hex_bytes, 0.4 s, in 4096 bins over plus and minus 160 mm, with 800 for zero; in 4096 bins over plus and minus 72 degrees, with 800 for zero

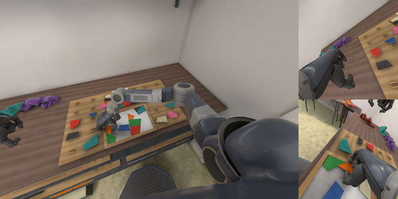R -234 554 241, 6 98 -19, -96 0 -29, 16, tips 17 24 106, 17 68 108, 6 44 72, -10 41 64, -22 39 58. L -526 404 159, 0 100 0, 51 0 -86, 31, tips 16 -15 107, 16 -78 108, 6 -44 74, -10 -40 66, -21 -39 59. Base. Camera 1414, 0 76 65, 100 0 0

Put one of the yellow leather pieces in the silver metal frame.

800800800800800800C067F97DE8007F384580080080080E8007FF80E800800800800800800800800800ADE800800800800800800800800800800800800800800800800800800
